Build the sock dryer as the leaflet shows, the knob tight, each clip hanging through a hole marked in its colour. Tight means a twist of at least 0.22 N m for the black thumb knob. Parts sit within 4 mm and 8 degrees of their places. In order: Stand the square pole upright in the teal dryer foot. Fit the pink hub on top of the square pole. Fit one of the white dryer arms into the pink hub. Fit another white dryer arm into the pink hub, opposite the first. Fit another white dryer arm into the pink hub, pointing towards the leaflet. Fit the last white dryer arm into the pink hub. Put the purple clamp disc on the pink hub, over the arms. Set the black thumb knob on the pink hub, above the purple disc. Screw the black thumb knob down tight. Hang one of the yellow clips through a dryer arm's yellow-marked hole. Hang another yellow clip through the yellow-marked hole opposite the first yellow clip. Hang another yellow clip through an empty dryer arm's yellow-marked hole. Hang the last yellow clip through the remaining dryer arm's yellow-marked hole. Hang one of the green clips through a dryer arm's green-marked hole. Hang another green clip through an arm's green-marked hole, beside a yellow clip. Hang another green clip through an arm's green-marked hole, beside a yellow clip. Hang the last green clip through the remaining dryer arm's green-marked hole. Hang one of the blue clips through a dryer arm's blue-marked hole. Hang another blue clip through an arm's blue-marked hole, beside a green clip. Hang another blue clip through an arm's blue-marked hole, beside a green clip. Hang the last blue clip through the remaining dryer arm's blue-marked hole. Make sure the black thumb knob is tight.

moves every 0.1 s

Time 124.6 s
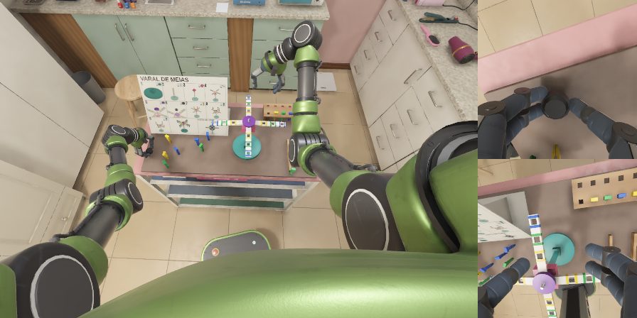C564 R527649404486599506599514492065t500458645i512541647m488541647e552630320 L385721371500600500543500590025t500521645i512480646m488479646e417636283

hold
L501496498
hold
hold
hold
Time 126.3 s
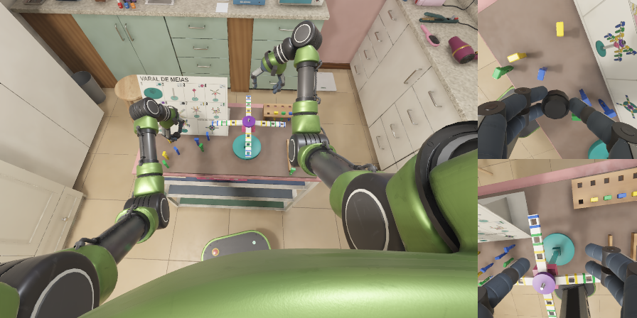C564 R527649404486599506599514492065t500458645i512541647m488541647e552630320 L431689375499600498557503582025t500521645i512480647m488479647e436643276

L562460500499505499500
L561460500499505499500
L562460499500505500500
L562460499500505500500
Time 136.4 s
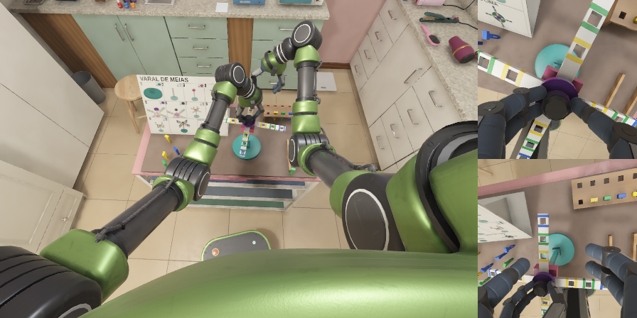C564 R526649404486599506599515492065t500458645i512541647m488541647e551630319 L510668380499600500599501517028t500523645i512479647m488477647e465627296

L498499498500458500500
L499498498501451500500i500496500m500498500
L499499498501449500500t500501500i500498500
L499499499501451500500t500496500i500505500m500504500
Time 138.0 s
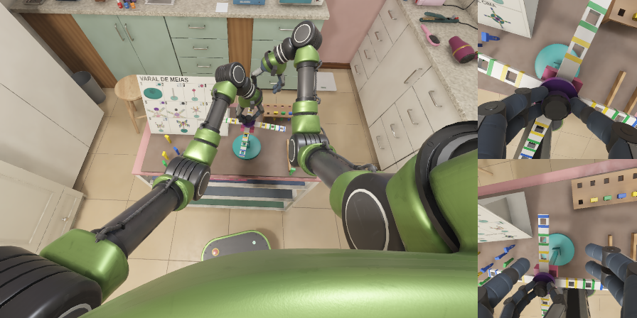C564 R526649404486599506599515492065t500458645i512541647m488541647e551630319 L510668379499600500599501514024t500521645i512481646m488478647e465626296

hold
hold
Lt500496499i500503499m500504499
L499498499500499500500t500500499i500501500m500501500
L499499499500486500500t500502500i500498500m500498500
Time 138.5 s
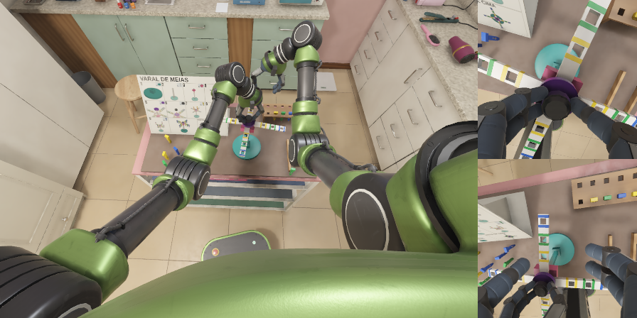C564 R526649404486599506599515492065t500458645i512541647m488541647e551630319 L510668379500600499599501514026t500522645i512481646m488478647e465626296

L499499499500470500500t500503500i500497500m500497500
L499499498500456500500t500503500i500496500m500496500
L498499498501450500500
L498499498501449500500m500499500
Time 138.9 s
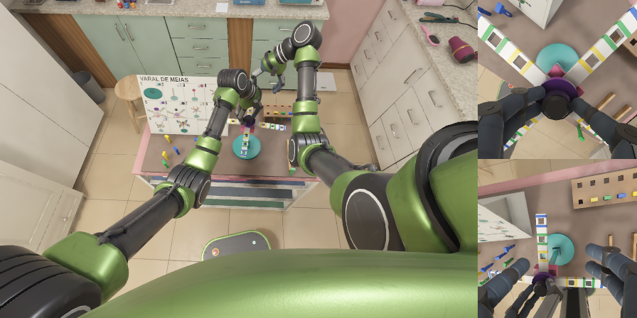C564 R526649404486599506599515492065t500458645i512541647m488541647e551630320 L510668380499600499583501556033t500525645i512477646m488474647e465630292

L498499499501451500500t500496500i500504500m500505500
L500498499501465500500
L499498499i500505500m500505500
L500498498501494500500m500501500
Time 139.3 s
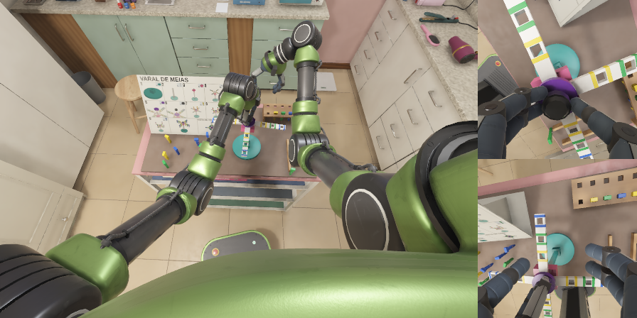C564 R526649404486599506599515492065t500458645i512541647m488541647e551630320 L510668380500600499557501582027t500523645i512480647m488477647e466633288

L499498498500503500500t500497499i500501499m500503499
L500498498500524500500t500494498i500503499m500505498
L500498499500546500500t500491497i500505498m500507498
L500498499500564500500
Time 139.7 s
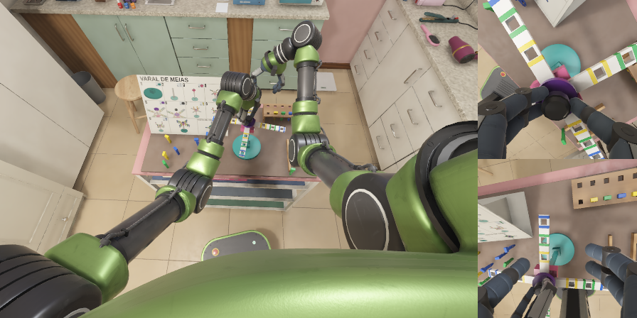C564 R526649404486599506599515492065t500458645i512541647m488541647e551630320 L510668379499600499577502563024t500521645i512481646m488478647e466632289

L501498499500568499500t500494499i500504499m500505499
L501498500500552498500t500499500i500501500m500502500
L500498500500528498500t500502500i500499500m500499500
L499498499500497499500t500503500i500497500m500498500
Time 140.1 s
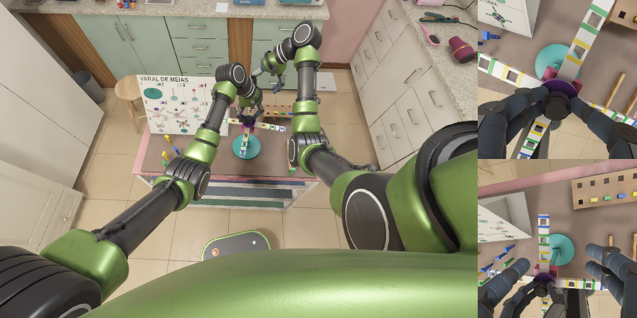C564 R526649404486599506599515492065t500458645i512541647m488541647e551630319 L510668380499600500599501517025t500522645i512481646m488477647e465627296

L498498498500473500500t500504500i500496500m500496500
L498499497500457500500
L499499498501451500500i500496500m500499500
L499499498501449500500
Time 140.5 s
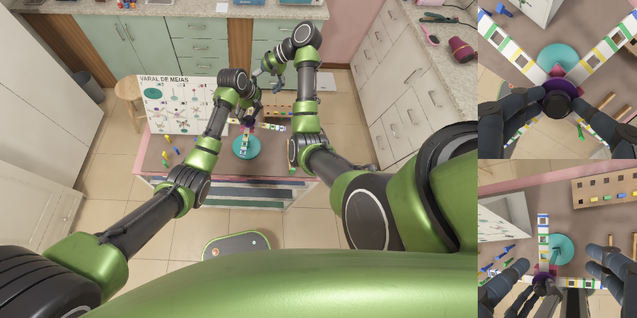C564 R526649404486599506599515492065t500458645i512541647m488541647e551631320 L510667379499600499587501550033t500526645i512477646m488474647e465630292

L499499499501451500500t500496500i500504500m500505499
L499499499501465500500i500504500m500506499
Lt500496500
Lt500496500i500504500m500505500
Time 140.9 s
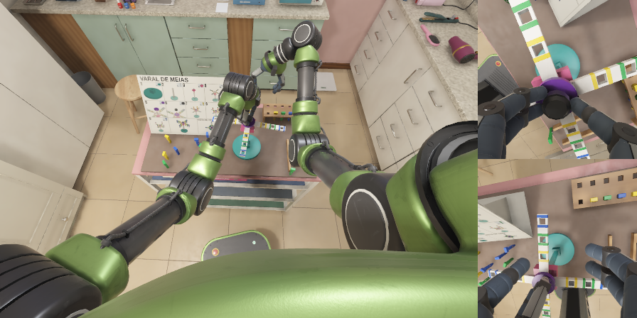C564 R526649404486599506599515492065t500458645i512541647m488541647e551630320 L509667380500600499557501582027t500523645i512480646m488478646e466633288

L499499499501503500500t500498500i500501500m500501500
L500499499500524500500t500495498i500503499m500504499
L500499499500546500500t500492497i500505498m500506498
L500499499500564500500
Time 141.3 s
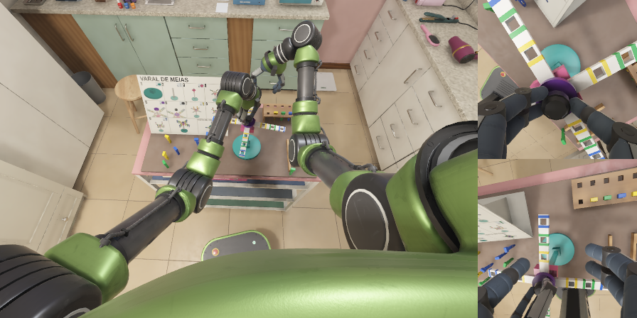C564 R526649404486599506599515492065t500458645i512541647m488541647e551630320 L510667380499600499571501570024t500521645i512481646m488478647e466632289

L501499499500568499500t500495499i500503499m500505499
L501498499500552498500t500499500i500501500m500501500
L501498499500528498500t500501500i500499500m500499500
L499499499500497499500t500503500i500497500m500498500
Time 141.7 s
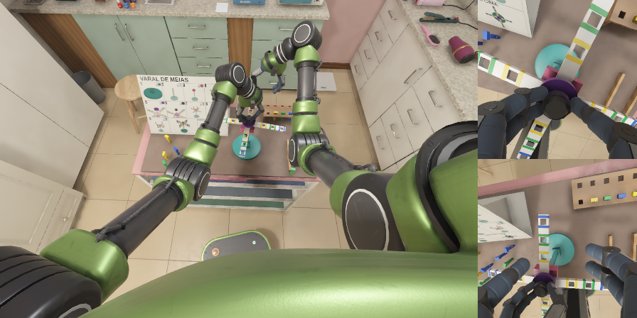C564 R526649404486599506599515492065t500458645i512541647m488541647e551630319 L510667379500600500599500516026t500522645i512480646m488477647e465627296

L499499498500473500500t500504500i500496500m500496500
L498499498500458500500
L498498498501451500500i500497500m500498500
L498499499501449500500i500497500
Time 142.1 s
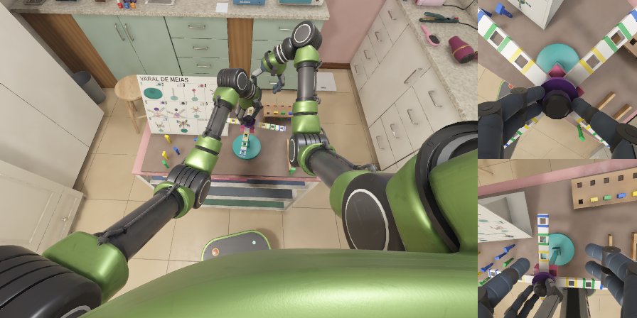C564 R526649404486599506599515492065t500458645i512541647m488541647e551631320 L510667379499600499587501550033t500526645i512477646m488474647e465630292

L499499499501451500500t500496501i500503501m500505500
L500499499501465500500
Lt500495500i500504500m500505500
Lm500502500
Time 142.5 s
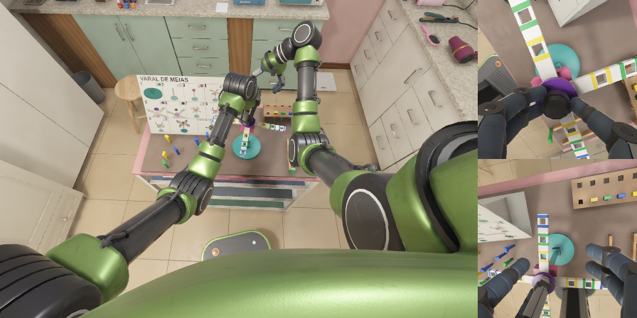C564 R526649404486599506599515492065t500458645i512541647m488541647e551630320 L510667380500600499558501582027t500523646i512479647m488478647e467633288

L499499499500503500500t500496498i500502499m500503499
L499499499500524500500t500493497i500504498m500506498
L499499499500546500500t500491497i500506498m500508497
L500499499500563500500
